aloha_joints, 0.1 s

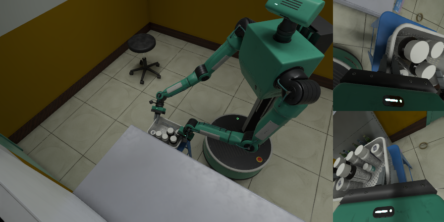R joints 29 9 -7 31 -100 55 -81, 681 -186 530, 41 73 -56, 69 -64 -34, 11. L joints 13 3 -43 74 0 -66 -88, 529 16 526, 32 -5 -94, 71 -65 28, 11. Torso joints 621. Camera 735 688 1841, -10 -59 -80, -98 22 -4
[0.236, 0.054, -0.749, 1.291, 0.009, -1.149, -1.530, 0.10, 0.515, 0.151, -0.118, 0.547, -1.746, 0.957, -1.407, 0.10, 0.621]

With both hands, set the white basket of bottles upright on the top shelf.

[0.234, 0.055, -0.750, 1.292, 0.004, -1.145, -1.530, 0.00, 0.516, 0.151, -0.121, 0.540, -1.737, 0.953, -1.415, 0.00, 0.647]
